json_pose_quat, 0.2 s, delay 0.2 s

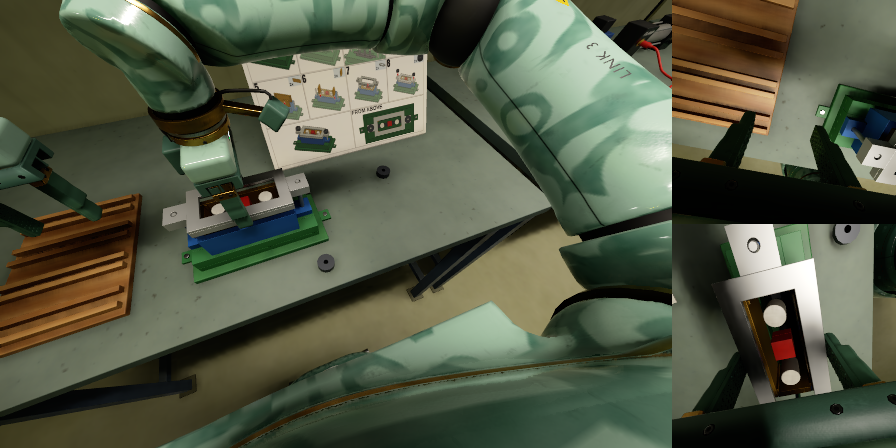R 440 41 122, 0 1 -100, -100 -1 0, 80. L 462 261 149, 0 0 -100, 1 -100 0, 60. Base. Camera 180 -24 397, 50 -18 -85, -35 -94 0
{"right": {"position": [0.440, 0.041, 0.122], "rotation": [0.004, -0.710, 0.705, 0.004], "gripper": 0.080}, "left": {"position": [0.462, 0.261, 0.149], "rotation": [0.001, 1.000, 0.004, 0.001], "gripper": 0.060}, "base": [0.000, 0.000, 0.000]}

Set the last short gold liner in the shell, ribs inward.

{"right": {"position": [0.441, 0.040, 0.121], "rotation": [0.004, -0.710, 0.704, 0.003], "gripper": 0.070}, "left": {"position": [0.461, 0.261, 0.149]}}
